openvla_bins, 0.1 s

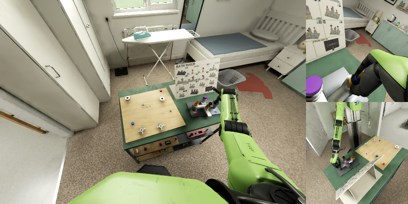R 513 -5 818, -7 52 85, 82 -46 34, 17, tips 14 23 125, 15 65 126, 7 45 69, -10 41 62. Base. Camera 734, 0 -61 -80

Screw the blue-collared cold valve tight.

128 128 128 128 128 128 55 125 129 129 132 128 129 128 128 128 128 128 128 128 128 128
